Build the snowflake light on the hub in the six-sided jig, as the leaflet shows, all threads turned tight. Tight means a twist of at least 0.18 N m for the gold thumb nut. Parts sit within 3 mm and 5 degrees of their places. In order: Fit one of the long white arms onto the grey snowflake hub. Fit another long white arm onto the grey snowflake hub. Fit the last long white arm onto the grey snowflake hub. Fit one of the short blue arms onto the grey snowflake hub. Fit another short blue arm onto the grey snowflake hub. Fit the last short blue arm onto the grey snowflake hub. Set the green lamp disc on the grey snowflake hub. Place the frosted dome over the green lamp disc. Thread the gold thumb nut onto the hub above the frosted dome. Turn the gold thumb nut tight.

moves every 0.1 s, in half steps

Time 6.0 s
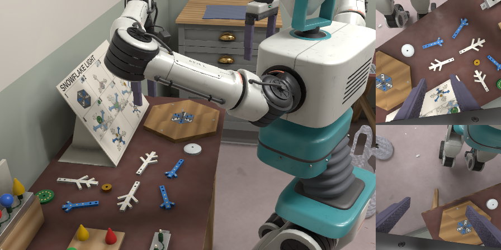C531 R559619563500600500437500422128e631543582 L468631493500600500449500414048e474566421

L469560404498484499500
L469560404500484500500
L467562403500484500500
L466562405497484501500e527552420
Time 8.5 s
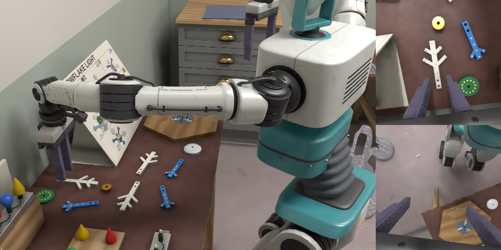C531 R559618563500600500437500422128e631543582 L411677470500600500487500401036e466591422

L501528503
L501532503
L500528500
L500516500
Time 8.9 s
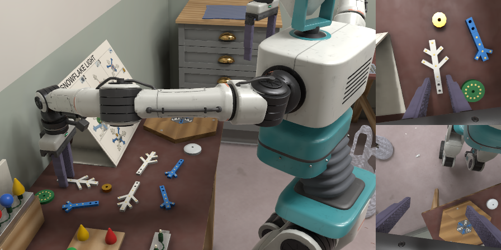C531 R559619563500600500437500422128e631543582 L411683470500600500487500401036e466594423

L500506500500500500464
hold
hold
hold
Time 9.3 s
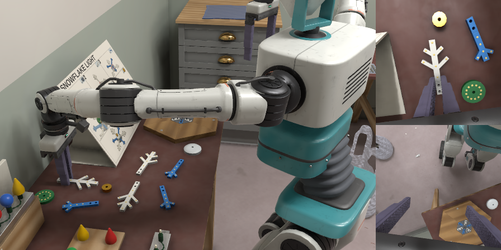C531 R559619563500600500437500422128e631543582 L411683470500600500487500401013e466594424

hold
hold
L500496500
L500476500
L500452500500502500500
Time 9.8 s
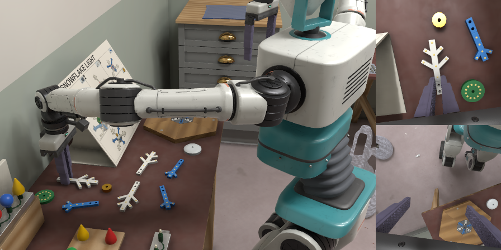C531 R559619563500600500437500422128e631543582 L411681470500600500487500401013e466594423

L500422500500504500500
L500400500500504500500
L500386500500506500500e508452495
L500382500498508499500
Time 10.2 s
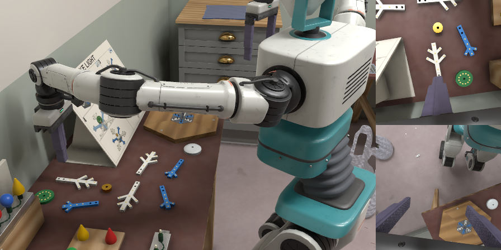C531 R559618563500600500437500422128e631543582 L411660470499600501483500401000e468585421

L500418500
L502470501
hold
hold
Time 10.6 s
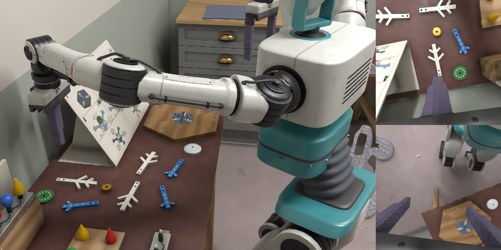C531 R559619563500600500437500422128e631543582 L411650470500600500481500402000e468581421

L500520500500498500536
L498542499
L497566498500494500500
L498582499500492500500
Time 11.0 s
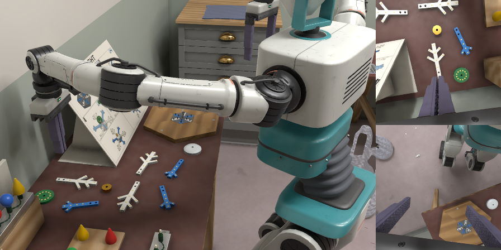C531 R559618563500600500437500422128e631543582 L411658470500600500484500401014e468585421

L498582499500492500500
L500574500500492500500
L500556500
L500536500502498501500
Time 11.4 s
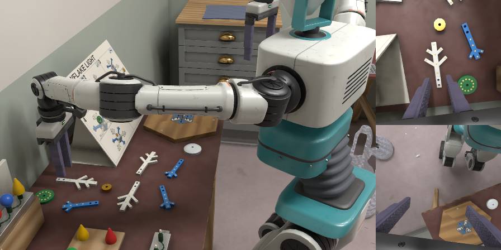C531 R559619563500600500437500422128e631543582 L411674470500600499489500401036e466591423

L500516500
hold
L500500500
hold
L500502500
L499514502500502500500
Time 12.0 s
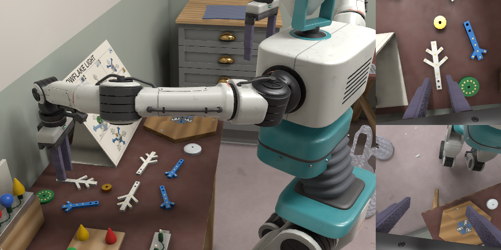C531 R559619563500600500437500422128e631543582 L411676470500600500489500401036e466592422

L498528503500506500500
L499530502
L498526499
L500516500
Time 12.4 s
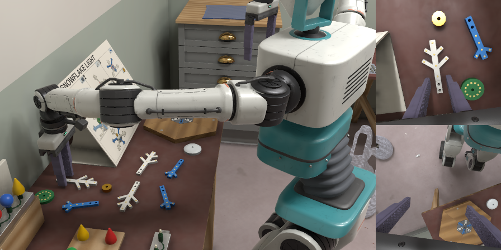C531 R559619563500600500437500422128e631543582 L410683470500600500486500401036e466595424

L499506502500500500464
hold
hold
hold
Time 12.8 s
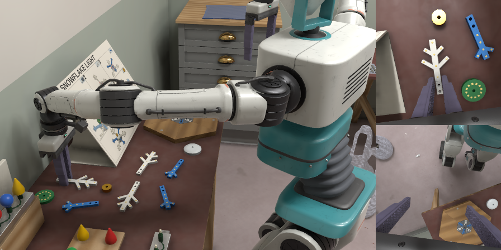C531 R559619563500600500437500422128e631543582 L410683471500600500486500401013e466595424

hold
hold
L500496500
L501476498
L507452497500502500500e503472488
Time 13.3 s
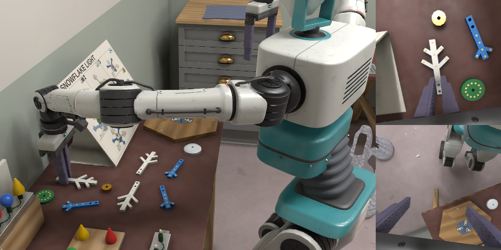C531 R559619563500600500437500422128e631543582 L410683470500600500486500401013e466594423

L530430493500504500500
L555420488498506499500
L585434479499506497500
L607456474499508497500
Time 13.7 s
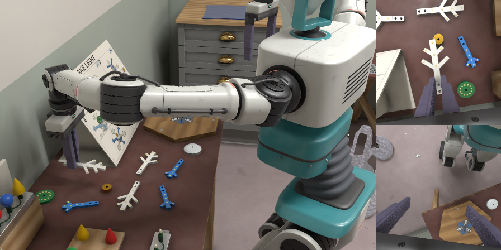C531 R559619563500600500437500422128e631543582 L422666468499600500482500402013e470587411

L618472471499508497500
L623476472499508497500
L623476482499510497500
L621474500499512497500e524500463
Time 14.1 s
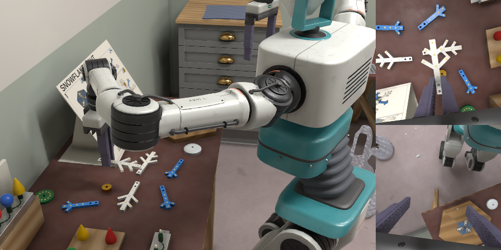C531 R559618563500600500437500422128e631543582 L448660463499600501476500403013e478589393

L609470534499512497500
L593466567499510497500
L575466591498510496500
L560468607499512497500e464444600
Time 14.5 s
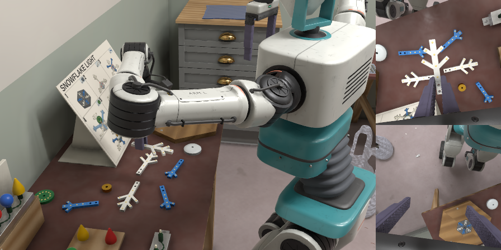C531 R559618563500600500437500422128e631543582 L467653473499600500469500405013e475582401

L555468614501512498500e471446612
L554466613501512498500e481452614
L551468613501512498500e490458615
L551468613503512499500e500464614
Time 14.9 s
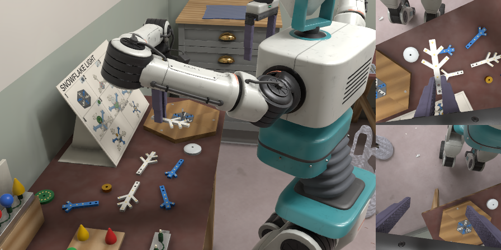C531 R559618563500600500437500422128e631543582 L480645500500600499459499409013e471571427

L552468612503512499500e510468614
L550466611503512499500e519474612
L549466612503512499500e527480610
L550470611501510498500e536486611
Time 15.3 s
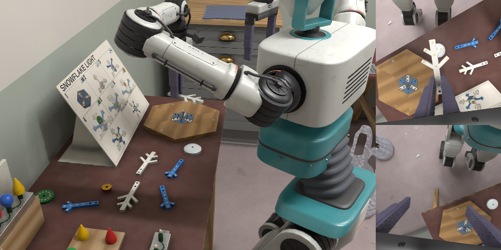C531 R559618563500600500437500422128e631543582 L490639522500600499452499412013e475565453

L550478611500510500500
L550494608502510501500
L539540587503510499500
L526586559503510499500
